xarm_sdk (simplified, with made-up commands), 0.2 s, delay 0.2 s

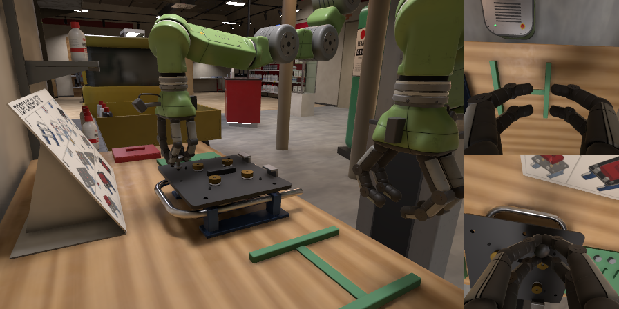R 636 -87 113, -1 0 -100, 21 -98 0, 0, tips 19 -5 147, 18 6 147, -18 5 146, -18 -6 146. L 433 311 113, 0 0 -100, -1 100 0, 24, tips 18 20 131, 18 -20 131, -18 -20 131, -18 20 130. Base. Camera 818 536 302, -44 -85 -28, -89 46 0
right.set_servo_cartesian([635.7, -87.2, 113.3, 179.9, 0.5, 11.9])
right.set_gripper_position(0)
right.move_thumb(18.9, -5.0, 146.7)
right.move_index(18.4, 6.1, 146.9)
right.move_middle(-18.4, 5.4, 146.3)
right.move_ring(-18.4, -5.8, 146.4)
left.set_servo_cartesian([432.8, 310.8, 112.5, 179.8, 0.0, -179.4])
left.set_gripper_position(163)
left.move_thumb(18.4, 20.0, 130.6)
left.move_index(18.4, -20.2, 130.7)
left.move_middle(-18.4, -20.0, 130.6)
left.move_ring(-18.4, 20.4, 130.3)
base.move(0.0, 0.0, 0.0)

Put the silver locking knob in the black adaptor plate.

right.set_servo_cartesian([642.7, -48.5, 106.8, 180.0, 0.1, 22.1])
right.set_gripper_position(1)
right.move_thumb(18.5, 4.6, 142.1)
right.move_index(18.4, -8.9, 139.1)
right.move_middle(-18.4, -7.9, 140.0)
right.move_ring(-18.4, 7.6, 140.0)
left.set_servo_cartesian([432.8, 311.2, 112.3, 179.9, 0.0, -179.4])
left.set_gripper_position(164)
left.move_thumb(18.4, 20.8, 130.1)
left.move_index(18.4, -20.4, 130.9)
left.move_middle(-18.4, -20.7, 130.5)
left.move_ring(-18.4, 21.0, 130.4)
base.move(-0.1, -0.1, 0.0)
